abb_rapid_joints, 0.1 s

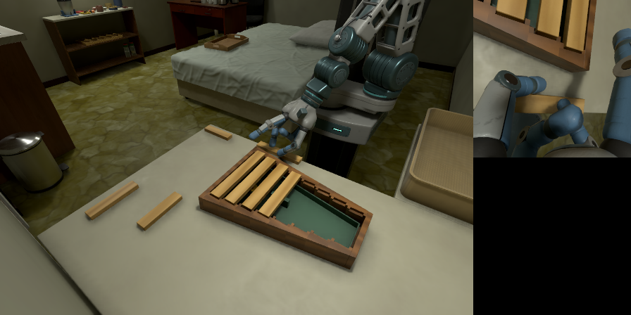R joints -88 113 6 144 1 -5 92, 408 -6 37, 49 -26 -83, -47 -88 0, 29, tips 0 -24 158, 107 0 151, 0 24 158, 23 0 98. Torso joints 498. Base. Camera 973 308 507, -59 -51 -63, -64 76 -1
MoveAbsJ [-87.6,113.1,6.3,144.4,1.4,-4.8,92.1], vmax, fine, tool0;
g_MoveTo 29.1;
Set_thumb [0.0,-24.3,157.8];
Set_index [106.6,0.0,150.6];
Set_middle [0.0,23.8,158.0];
Set_ring [23.5,0.0,98.1];
Set_torso [498.2];
Set_base [0.0,0.0,0.0];

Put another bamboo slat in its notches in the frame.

MoveAbsJ [-91.0,106.6,8.2,141.7,12.0,-2.0,108.7], vmax, fine, tool0;
Set_index [106.1,0.0,150.6];
Set_middle [0.0,23.8,157.9];
Set_ring [23.4,0.0,98.1];
